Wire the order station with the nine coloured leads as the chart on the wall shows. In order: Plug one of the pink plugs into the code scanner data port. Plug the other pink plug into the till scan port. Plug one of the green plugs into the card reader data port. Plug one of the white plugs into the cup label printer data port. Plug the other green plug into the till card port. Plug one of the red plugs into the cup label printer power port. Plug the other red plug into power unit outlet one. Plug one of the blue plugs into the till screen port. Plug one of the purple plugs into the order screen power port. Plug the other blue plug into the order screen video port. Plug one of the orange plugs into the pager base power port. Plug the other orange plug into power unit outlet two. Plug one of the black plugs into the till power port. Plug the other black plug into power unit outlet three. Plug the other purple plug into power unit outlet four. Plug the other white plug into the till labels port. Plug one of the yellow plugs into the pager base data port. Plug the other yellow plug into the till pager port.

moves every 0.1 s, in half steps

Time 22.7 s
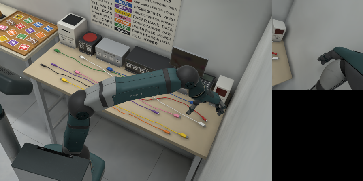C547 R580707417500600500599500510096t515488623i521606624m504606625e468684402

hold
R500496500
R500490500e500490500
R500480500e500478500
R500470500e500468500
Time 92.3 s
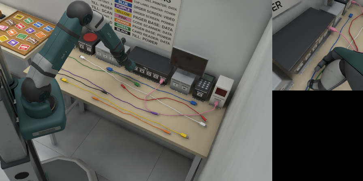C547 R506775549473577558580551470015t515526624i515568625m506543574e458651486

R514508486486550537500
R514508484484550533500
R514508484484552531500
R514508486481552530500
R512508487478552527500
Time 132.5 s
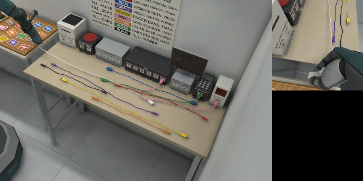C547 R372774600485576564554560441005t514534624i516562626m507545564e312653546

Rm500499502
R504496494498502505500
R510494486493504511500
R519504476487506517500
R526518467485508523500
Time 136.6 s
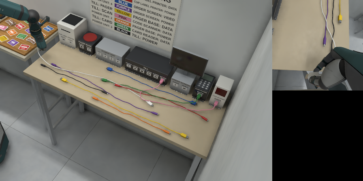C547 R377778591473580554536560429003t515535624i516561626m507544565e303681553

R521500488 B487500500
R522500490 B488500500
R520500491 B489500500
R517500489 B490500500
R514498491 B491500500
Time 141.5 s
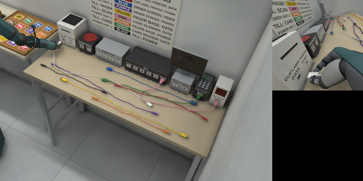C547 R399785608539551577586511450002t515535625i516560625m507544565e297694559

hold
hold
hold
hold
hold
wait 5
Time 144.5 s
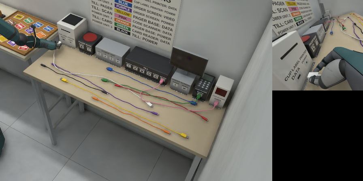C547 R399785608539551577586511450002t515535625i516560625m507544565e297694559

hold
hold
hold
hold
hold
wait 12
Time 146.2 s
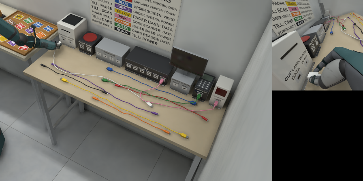C547 R399785608539551577586511450002t515536624i515561626m507544565e297694559

hold
hold
hold
hold
hold
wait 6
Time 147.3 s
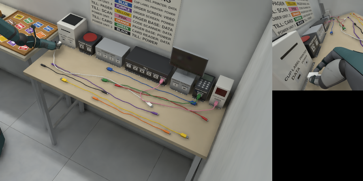C547 R399785608539551577586511450002t515536624i515561626m507544565e297694559

hold
hold
Rt499505498
hold
hold
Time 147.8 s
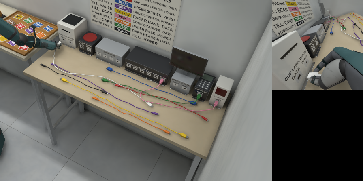C547 R399785608539551577586511450002t514536624i515560626m507544565e297694559

hold
hold
hold
hold
hold
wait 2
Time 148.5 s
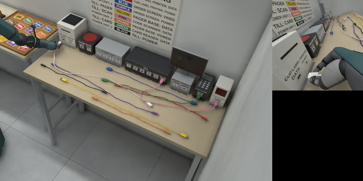C547 R399785608539551577586511450002t514536624i515560626m507544565e297694559

hold
hold
hold
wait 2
Rt502505499
hold
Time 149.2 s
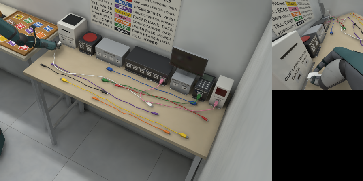C547 R399785608539551577586511450002t514536624i515560626m507544565e297694559

hold
hold
hold
R492492484501502502500
R487488471499504504500
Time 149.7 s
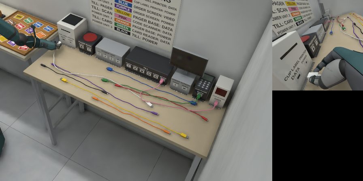C547 R399785606539551577586511449002t516535624i515560626m507544565e297692559

R509498478495502510500
R533514492492502513500
R535526502494500513500
R520532503496500508500t499507498i501493498
R506528500499500504500t499508498i501492498m500501499
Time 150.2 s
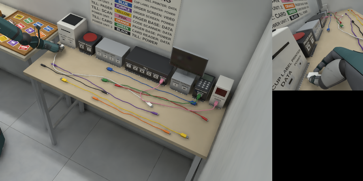C547 R404789604535558574584517448002t515536624i515560626m507544565e299697557

R502522499t499507498i501493498
R502512499t501505498i501494498
R501506497500500500500m499500501
R499500498
Ri501496499
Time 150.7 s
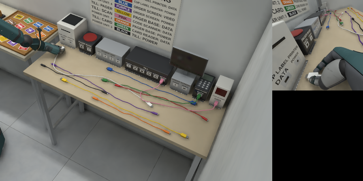C547 R404792604534558574583518447002t515535624i516560625m506544565e299700557

hold
Rt500504499i500497499
Rt500501500i500499500
Rt500498500i500501500
Rt500496500i500503500
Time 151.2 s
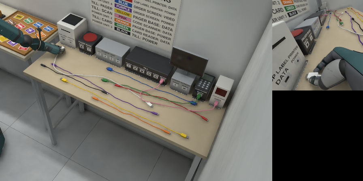C547 R404792604534558574583518447004t515534624i516561626m506544565e299700557

Rt500494500i499505500
Rt500492500i499508500m500500502
Rt500494500i499508499
Ri499507499m500498505
Ri499506500m500498505
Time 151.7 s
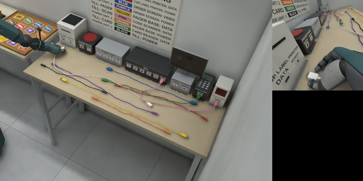C547 R404792604534558574583518447015t515526624i515568624m506544568e299700557

Rm500499504
Rm500500502
Ri499503501m500500502
Ri499502501m500500502
hold
Rm500501501
Ri499501501m500501501
Rm500501501
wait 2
R499502498
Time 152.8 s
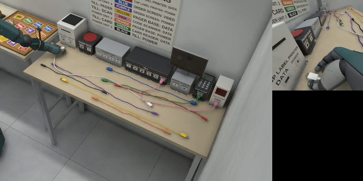C547 R404792604535558574583517447016t515525624i515568626m506543574e299700557

R495490491
R487476481500502500500i499501500
R476456481501502496500i500499500
R462446490502498493500i501498499
R447440506501496491500
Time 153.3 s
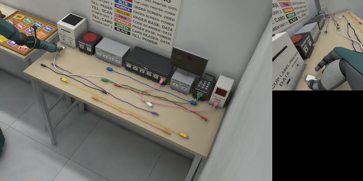C547 R400785600536557574583516447016t515525624i515570626m506543574e297688556

R431438521501492491500
R417440528502490489500
R408446533502488489500
R406454534502488489500
R407462536502488489500
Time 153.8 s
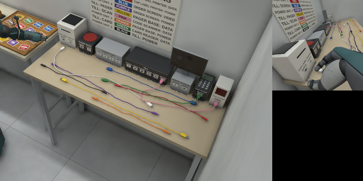C547 R380770606536552577588508454016t515525624i516568625m506543574e288668558

R412474534503488490500
R420486531503488490500
R432498529504490492500
R447504523502492495500
R469506515
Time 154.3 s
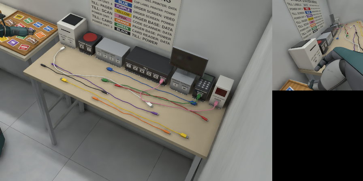C547 R358765613532548582593501463016t515525624i516568625m506543574e282663562

hold
hold
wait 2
R498500501
R498500501
R498500501
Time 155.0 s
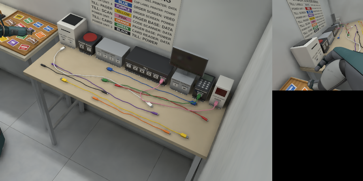C547 R356766614531547582593501464016t515525624i516568625m506543574e281663563

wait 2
B500500501
B500500511
B500500527
R497498503499500498500 B500500538
B500500538
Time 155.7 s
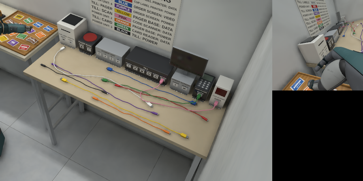C547 R351766624526547584596500470016t515525624i516568625m506543574e279663568

R500500500500500500500 B500500525
B504500509
R501500497 B514500500
R503500497 B528500499
B542500500
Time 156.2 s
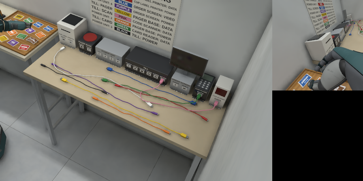C547 R352765629522547585597500475016t515525624i516568625m506543574e284663569

B552500500
B558500500
B559500501
B554500501
B546500501
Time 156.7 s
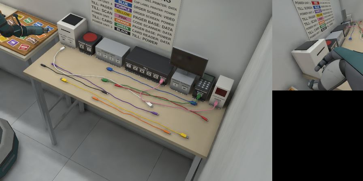C547 R380766618522547585597501475016t515525624i516568625m506543574e311663559

B534500500
B520500500
B507500496
B500500483
B499500466
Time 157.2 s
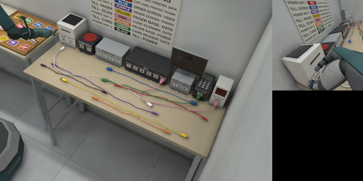C547 R390765613524547585596500473016t515525624i516568625m506543574e321663554

R502500495 B500500456
B500500458
R500500500 B500500473
hold
R499500503
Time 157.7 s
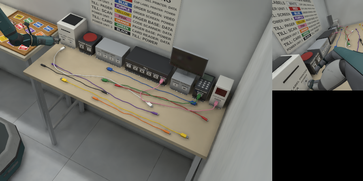C547 R400766595533547582593500462016t515525624i516568625m506543574e324663546

hold
hold
hold
R486498503499498503500
R469496509498496505500
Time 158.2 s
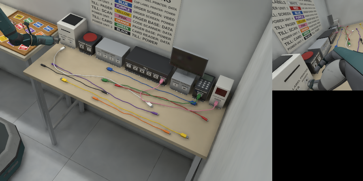C547 R399766596532548582593501463016t515525624i516568625m506543574e324662546

R452498513496494508500
R440502515493492511500
R425504521491488512500
R416504526492488513500
R416504526492488513500
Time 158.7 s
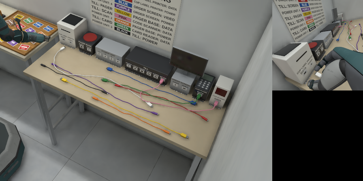C547 R381766601520555581595508470016t515525624i516568625m506543574e316655548

R423504523491488512500
R435506521493488511500
R447504517495490508500
R468502512
R489500506499498503500
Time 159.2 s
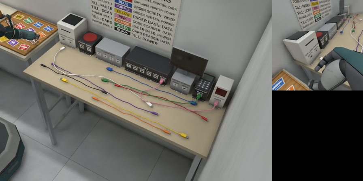C547 R366767605509561579597514478016t515525624i516568625m506543574e310651550

R499500503
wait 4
R502500499
hold
hold
hold
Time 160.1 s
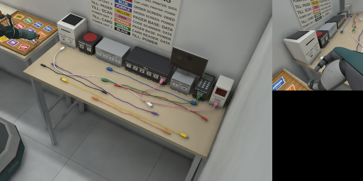C547 R366768605509561579596515478016t515525624i516568625m506543574e310651550

B501500500
B505500500
B510500500
B516500500
B521500500
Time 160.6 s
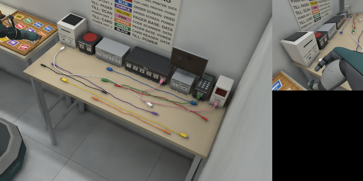C547 R370768603509561579596515478016t515525624i516568625m506543574e313651549

B526500500
B531500501
B536500501
B540500501
B545500501
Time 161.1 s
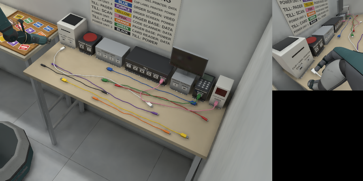C547 R385768595508561579596515478016t515525624i516568625m506543574e329651540

B549500501
B553500501
B557500501
B561500501
B563500501
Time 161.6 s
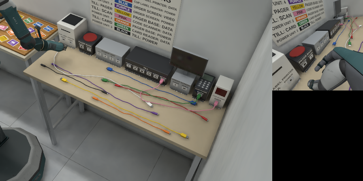C547 R410768582508561579597515479016t515525624i516568625m506543574e355651527

B566500501
B569500501
B571500502
B572500502
B574500502
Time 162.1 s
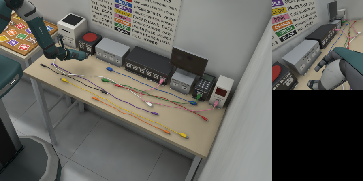C547 R446768563508561579597515479016t515525624i516568625m506543574e387651510

B574500501
B574500501
B575500501
B575500502
B574500502
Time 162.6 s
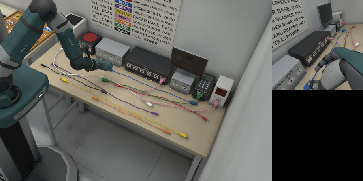C547 R482768545507561579597515480016t515525624i516568625m506543574e423651491

B573500502
B571500501
B569500501
B568500501
B565500501
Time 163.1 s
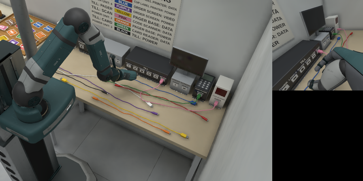C547 R512768530507561579597515480016t515525624i516568625m506543574e457651474

B562500501
B559500502
B555500502
B551500501
B547500501
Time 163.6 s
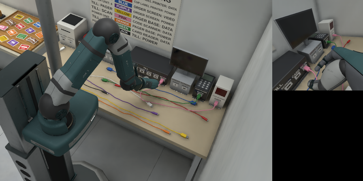C547 R542768515507561579597515480016t515525624i516568625m506543574e485651460

B543500501
B538500501
B533500500
B529500500
B524500500
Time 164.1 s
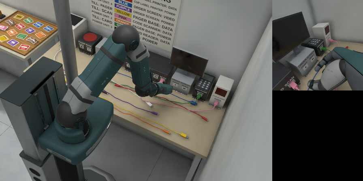C547 R557768507506561579597515481016t515525624i516568625m506543574e503651451

B518500500
B513500500
B508500500
B503500501
B500500507
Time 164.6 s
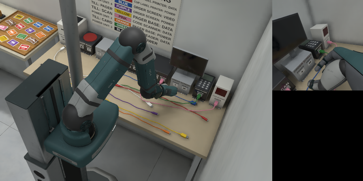C547 R563768505506561579597515481016t515525624i516568625m506543574e508651449

B499500517
B500500528
R500500500 B500500539
B500500549
R498498501 B500500557
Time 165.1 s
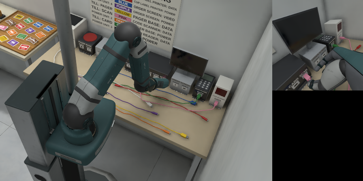C547 R549768520495561579599515494016t515525624i516568625m506543574e504651455

R496498501 B500500564
B500500570
B500500575
B500500578
R500500500 B500500580
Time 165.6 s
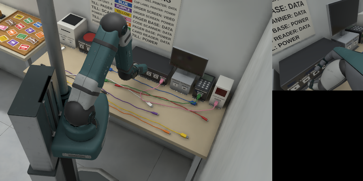C547 R520767542476561576597515519016t515525624i516568625m506543574e491651469

B500500579
B500500578
B500500575
B500500570
B500500565
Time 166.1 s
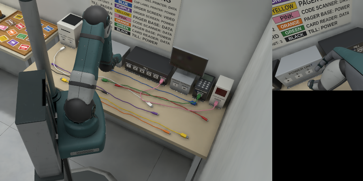C547 R479768558454561565587515548016t515525624i516568625m506543574e475651480

B500500557
B500500548
B500500539
R502500499 B500500529
B500500518
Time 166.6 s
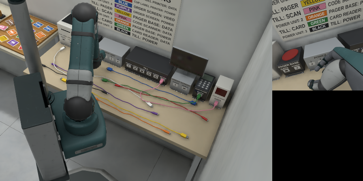C547 R457768561445561557578515560016t515525624i516568625m506543574e464651483

R502500499
hold
hold
hold
hold
R488500513500488487500t501502500i500498500
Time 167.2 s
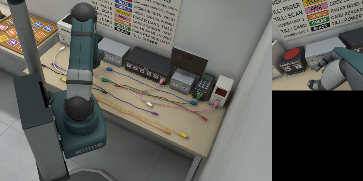C547 R456768561444561557578515561016t515525624i516568625m506543574e463651483

R475500526497476474500t501499500i500501500
R464504536498468465500t501504499i500497499m500500499
R456506543498462460500t500499500i500501500m500500501
R452510545498460458500
R451510546500458458500m500500501
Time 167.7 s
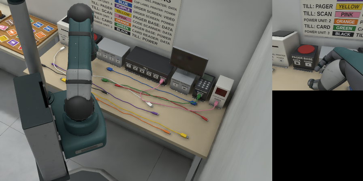C547 R448769570451577541561496579014t515527624i516567625m506543574e459653486

R450510544501458457500
R448510544501458457500
R450510544501458457500
R450512544501458457500
R447512542502458459500
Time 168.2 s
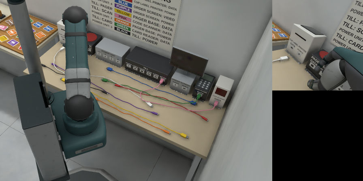C547 R434774582476594525516478596016t515525624i516568625m506543575e452660491

R449512542504458458500
R448512540506458457500
R448514540507458459500
R447514541507458459500
R448514540507458459500
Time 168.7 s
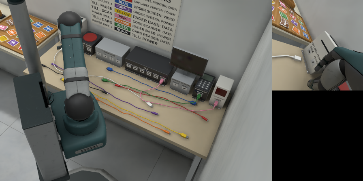C547 R422778594504597525468477592016t515525624i516568625m506543575e445669496

R448514540507458459500
R448516538508456459500
R448516538509456461500
R452518537510458462500
R460522529509464467500
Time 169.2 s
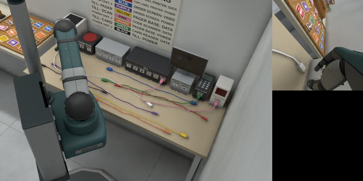C547 R410782605527588538429492569016t515525624i516568625m506543575e438683500

R468524522507470472500
R481514511505482483500
hold
hold
hold
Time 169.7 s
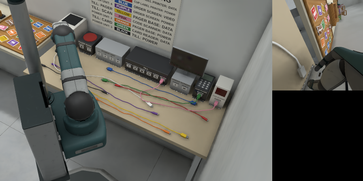C547 R406785609533583545419500558016t515525624i516568625m506543575e436689501

R494510489496504506500
R490520478490508508500
R493526481492508507500
R497528491495504504500
R499526496
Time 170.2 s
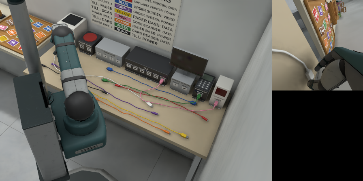C547 R404790605531587539422500562016t515525624i516568625m506543575e435691501

R499518498
R500510500
R500504500t500501500
Rt500505499i500496499m500500498
Rt501510498i501492498m500500497
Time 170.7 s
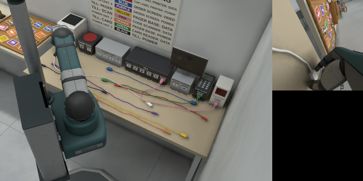C547 R404792605531587539422500562015t515526624i516568625m506543574e435693502

Rt501510498i501491498m500500497
Rt501505499i501495499m500500497
R500502500502498499500t501499501i500501501m500500497
R500502500514488491500t500497501m500500497
R498502501527476482500t500498501m500500497
